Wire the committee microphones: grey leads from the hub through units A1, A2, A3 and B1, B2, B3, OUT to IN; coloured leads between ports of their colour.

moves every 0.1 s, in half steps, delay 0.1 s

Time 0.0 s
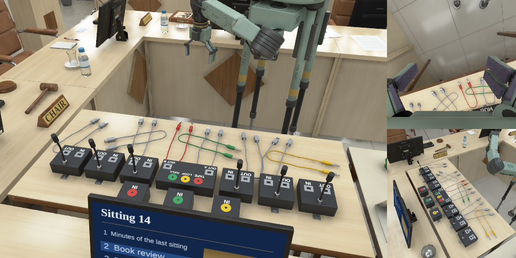C538 R510654588500600500584500446120e568608521

hold
B500499501
B501495503
B503490507
B504485511
B505480514
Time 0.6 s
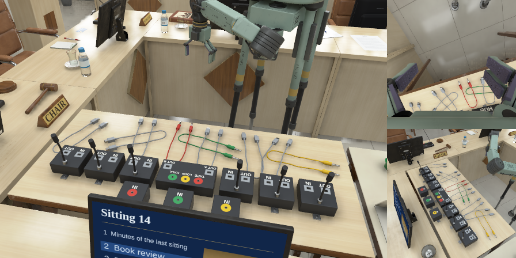C538 R508654587500600500585500447120e567608521

B506475517
B507471520
B508468522
B509465524
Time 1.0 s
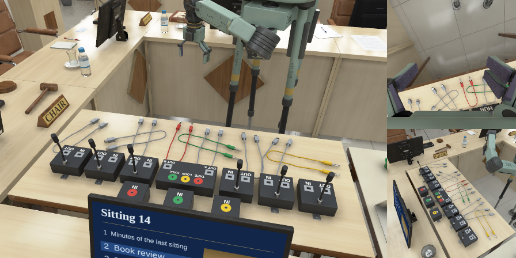C538 R500654585500600500588500452120e562608522

B510462526
B510461527
B510459529
B511458530
